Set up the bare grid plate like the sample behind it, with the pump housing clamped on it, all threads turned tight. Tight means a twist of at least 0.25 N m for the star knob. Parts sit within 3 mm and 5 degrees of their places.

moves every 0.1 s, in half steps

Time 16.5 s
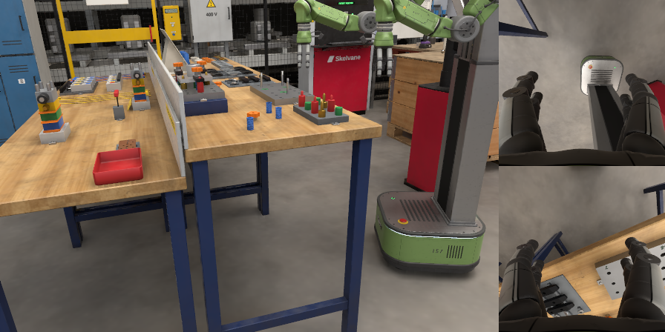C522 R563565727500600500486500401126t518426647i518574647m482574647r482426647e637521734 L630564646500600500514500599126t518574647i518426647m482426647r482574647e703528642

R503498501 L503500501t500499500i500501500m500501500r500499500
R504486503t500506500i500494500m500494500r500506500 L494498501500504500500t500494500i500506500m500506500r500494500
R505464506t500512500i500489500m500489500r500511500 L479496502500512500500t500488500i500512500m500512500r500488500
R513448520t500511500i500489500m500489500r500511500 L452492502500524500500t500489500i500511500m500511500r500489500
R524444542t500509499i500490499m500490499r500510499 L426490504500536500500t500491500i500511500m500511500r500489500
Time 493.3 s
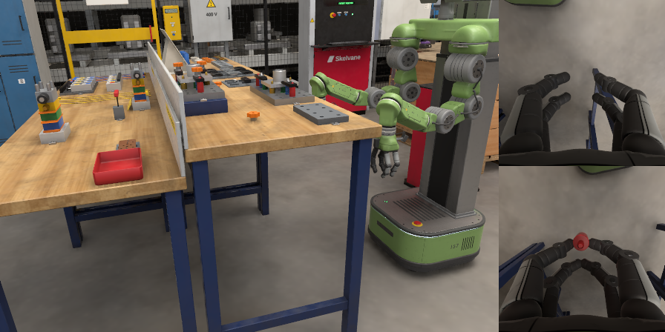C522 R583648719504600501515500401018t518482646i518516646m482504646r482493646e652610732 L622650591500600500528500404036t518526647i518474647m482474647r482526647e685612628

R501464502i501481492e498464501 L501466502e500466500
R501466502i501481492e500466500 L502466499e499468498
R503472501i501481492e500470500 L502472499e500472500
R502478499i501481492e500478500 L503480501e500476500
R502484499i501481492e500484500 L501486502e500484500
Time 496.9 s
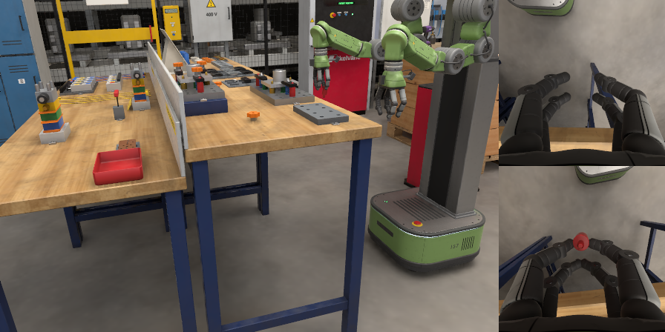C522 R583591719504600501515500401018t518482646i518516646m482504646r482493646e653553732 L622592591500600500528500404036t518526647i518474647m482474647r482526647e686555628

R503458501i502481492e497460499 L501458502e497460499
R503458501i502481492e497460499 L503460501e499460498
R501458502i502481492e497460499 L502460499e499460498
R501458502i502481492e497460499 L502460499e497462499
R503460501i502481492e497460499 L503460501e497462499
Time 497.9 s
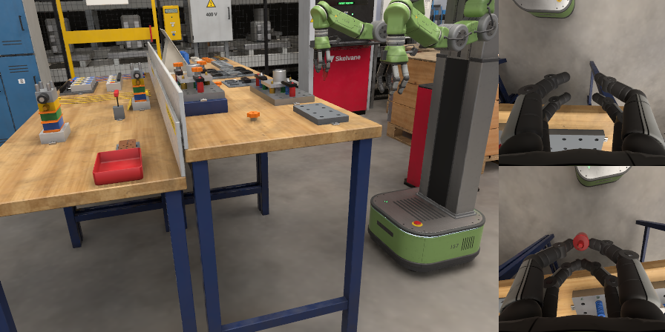C522 R583570719504600501515500401018t518482646i518516646m482504646r482493646e653532732 L622572591500600500528500404036t518526647i518474647m482474647r482526647e686534628

R501460502i502481492e497462499 L503460501e497462499
R503458501i502481492e497462499 L503458501e497460499
R503462501i502481492e497464499 L503464501e497464499
R503464501i502481492e497464499 L503466501e497466499
R503464501i502481492e497464499 L503464501e497464499
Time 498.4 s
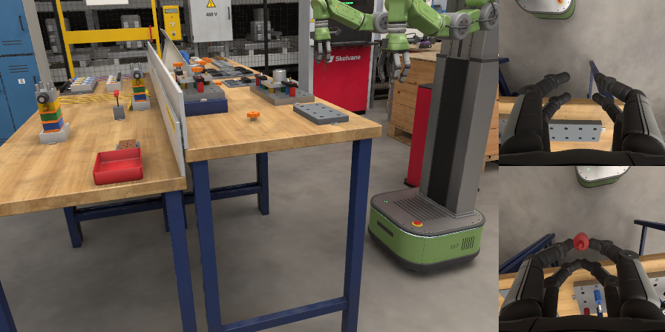C522 R583560719504600501515500401018t518482646i518516646m482504646r482493646e652522732 L622562591500600500528500404036t518526647i518474647m482474647r482526647e686524628

R503460501i502481492e497462499 L501460502e497462499
R503462501i502481492e497462499 L501462502e497464499
R503460501i502481492e497462499 L503462501e497464499
R503462501i502481492e497464499 L503464501e499466498
R503464501i502481492e497466499 L503464501e497466499
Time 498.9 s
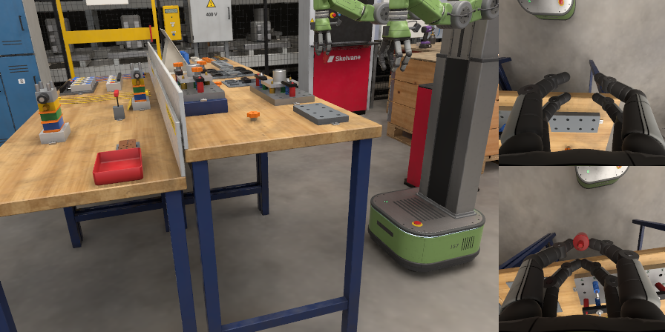C522 R583551719504600501515500401018t518482646i518516646m482504646r482493646e653512732 L622552591500600500528500404036t518526647i518474647m482474647r482526647e686514628

R503468501i502481492e497468499 L503466501e497468499
R501470502i502481492e497470499 L502472499e497470499
R501476502i502481492e500474500 L502478499e500476500
R503484501i502481492e500482500 L503484501e500482500
R502492499i502481492
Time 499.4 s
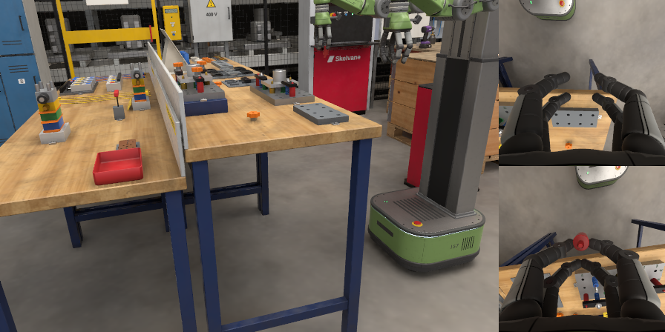C522 R583545719504600501515500401018t518482646i518516646m482504646r482493646e653505732 L622547591500600500528500404036t518526647i518474647m482474647r482526647e686507628

R502494499i502481492
Ri502481492
R503496501i502481492e500498500 Le499498498
Ri502481492e497502499
Ri502481492
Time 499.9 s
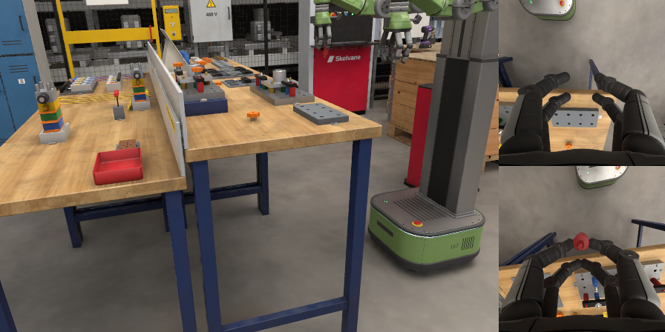C522 R583545719504600501515500401018t518482646i518516646m482504646r482493646e653505732 L622547591500600500528500404036t518526647i518474647m482474647r482526647e686507628

Ri502481492
Ri502481492
Ri502481492 B503499499
Ri502481492 B508498496
Ri502481492 B516497493
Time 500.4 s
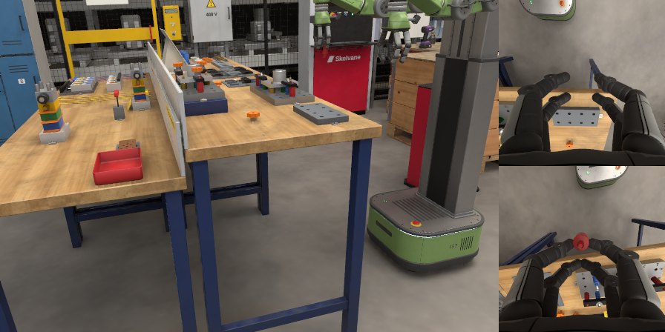C522 R582544719504600501514500401018t518482646i518516646m482504646r482493646e651505733 L620546592500600500527500404036t518526647i518474647m482474647r482526647e684507628

Ri502481492 B524496489
Ri502481492 L494500501 B531495486
Ri502481492 B538493483
Ri502481492 B543492481
Ri502481492 B547491478
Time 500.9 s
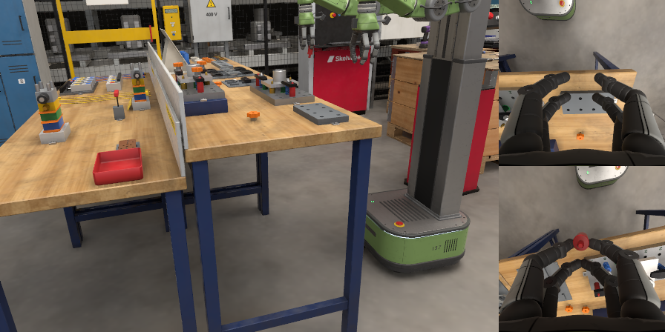C522 R563545725504600501508500400018t518482646i518516646m482504646r482493646e635506734 L594547596500600500522500402036t518526647i518474647m482474647r482526647e663507629

Ri502481492 B551490477
Ri502481492 B554489476
Ri502481492 B555489475
Ri502481492 B555489474
Ri502481492 B555489475
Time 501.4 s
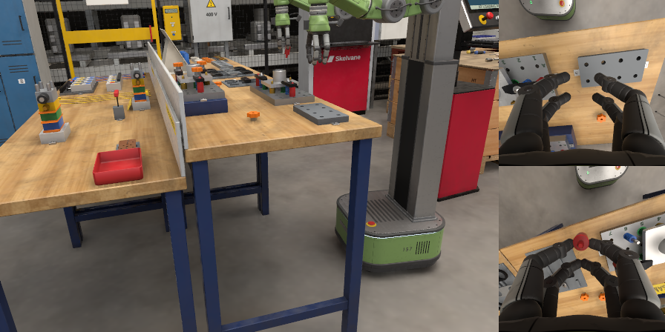C522 R537545738504600500499500400018t518482646i518516646m482504646r482493646e610505740 L555547606500600500512500401036t518526647i518474647m482474647r482526647e628507632

Ri502481492 B553489476
Ri502481492 B550490477
Ri502481492 B547491478
Ri502481492 B542492481
Ri502481492 B536493484
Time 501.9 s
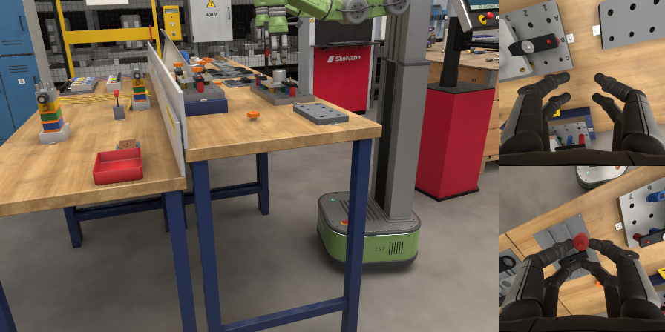C522 R515545751505600500491500400018t518482646i518516646m482504646r482493646e588505747 L523547617500600500505500400036t518526647i518474647m482474647r482526647e596507638

Ri502481492 B529494487
Ri502481492 B522496489
Ri502481492 B515498493
Ri503481492 B507499497
Ri503481492
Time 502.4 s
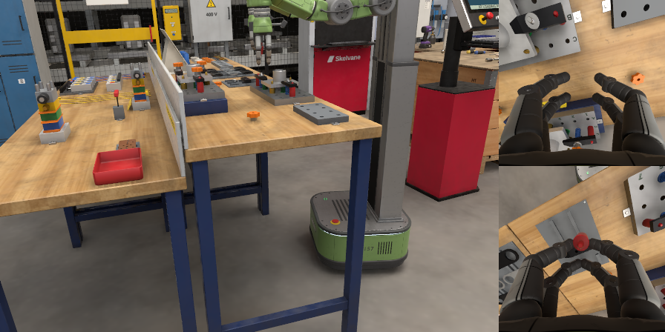C522 R507545755505600499488500401018t518482646i518516646m482504646r482493646e579505750 L512546622500600500502500400036t518526647i518474647m482474647r482526647e584507641

Ri503481492
Ri503481492
Ri503481492
Ri503481492
Ri503481492
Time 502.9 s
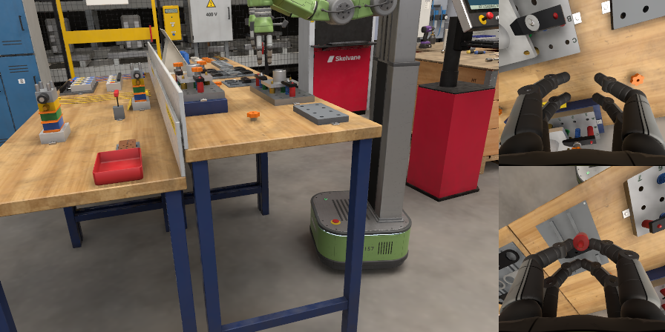C522 R508545755504600500488500401018t518482646i518516646m482504646r482493646e579505750 L512546622500600500502500400036t518526647i518474647m482474647r482526647e583507641

Ri503481492
Ri503481492
Ri503481492
Ri503481492
R507500492500508500500i503481492
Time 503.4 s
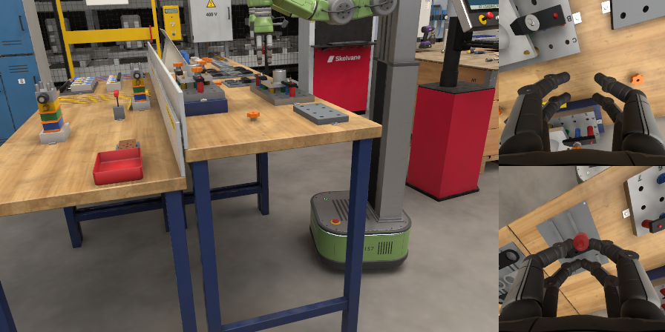C522 R508545755504600500487500401018t518482646i518516646m482504646r482493646e579505750 L513546622500600500502500400036t518526647i518474647m482474647r482526647e584507641

R511506478497516499500i503481492
R518510469496524497500i503481492
R522510464496530497500i503481492
R525510460496534497500i503481492
R525510460496534497500i503481492
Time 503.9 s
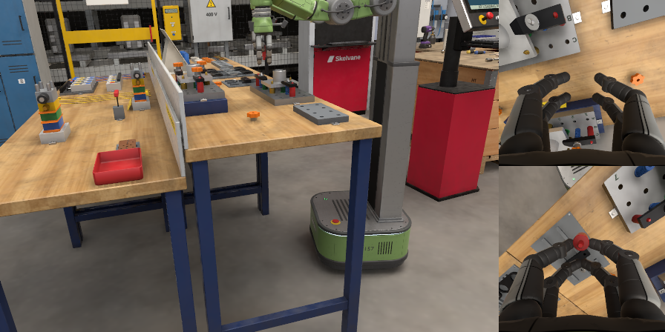C522 R513548746505600496462498407018t518482646i518516646m482504646r482493646e583509748 L512546622500600500502500400036t518526647i518474647m482474647r482526647e583507641

R524510459495532496500i503481492
R524512459495532496500i503481492
R524512459495532496500i503481492
R526512460495532496500i503481492
R526510460495532496500i503481492
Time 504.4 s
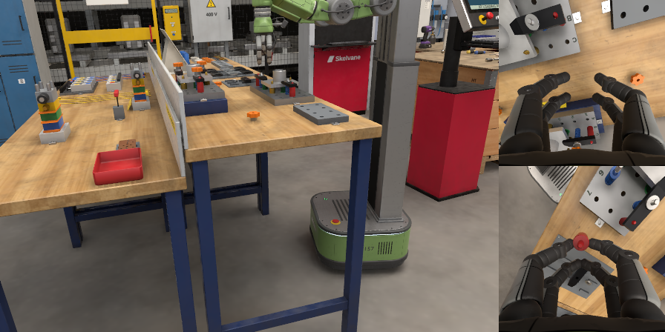C522 R519551735507599490437497423018t518482646i518516646m482504646r482493646e588512746 L512546622500600500502500400036t518526647i518474647m482474647r482526647e583507641

R526512460497534495500i503481492
R526512458496532493500i503481492
R524512459495532494500i503481492
R525514460496532493500i503481492
R526514462497530495500i503481492
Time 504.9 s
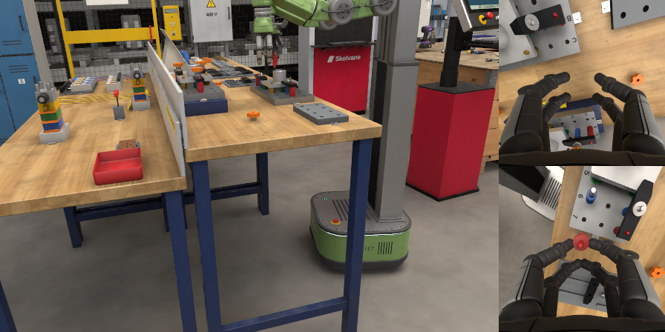C522 R525555723509599486416500445018t518482646i518516646m482504646r482493646e592517745 L512546622500600500502500400036t518526647i518474647m482474647r482526647e583507641

R523522466497526495500i503481492e514520497
R520532469497522495500i503481492e513524498 Le497498499
R516544478498518496500i503481492
R511552486497512499500i503481492e513526500
R505548493497506499500i503481492e510516502 Le500496500
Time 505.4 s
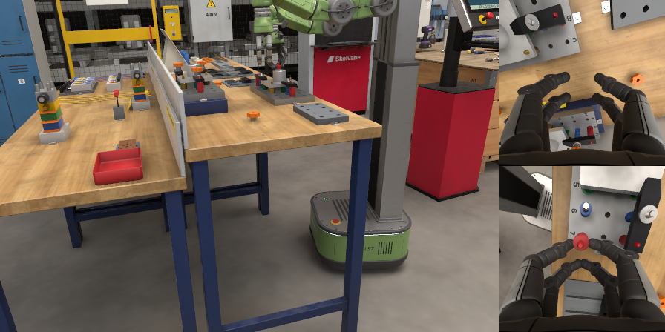C522 R529566717510598483408502460018t518482646i518516646m482504646r482493646e596524744 L512546622500600500502500400036t518526647i518474647m482474647r482526647e583507641

R504534498i503481492
R503520501i503481492
R503510501i503481492
R501506502i503481492
R501504502i503481492
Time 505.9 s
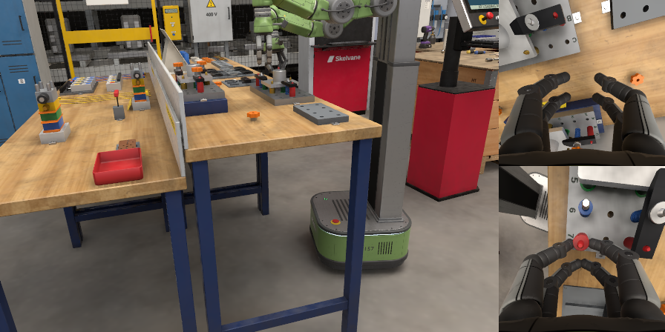C522 R529571717510598482408502460018t518482646i518516646m482504646r482493646e597526744 L512546622500600500502500400036t518526647i518474647m482474647r482526647e584506641

Ri503481492
Ri503481492
R503498501i503481492
Ri503481492
Ri503481492
Ri503481492
Ri503481492
Ri503481492
Ri503481492
R503498501i503481492
R503498501500502500500i503481492
Ri503481492
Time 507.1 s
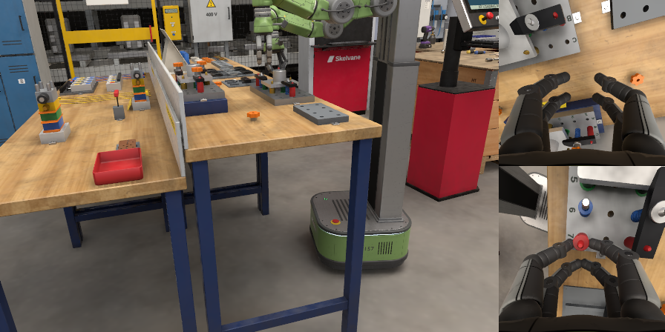C522 R529571717510598482408502461018t518482646i518516646m482504646r482493646e597526745 L512546622500600500502500400036t518526647i518474647m482474647r482526647e584506641

R503500501500500500500i503481492
Ri503481492
Ri503481492
R501500502i503481492
R500502500497500499500i503481492
R500506500i503481492
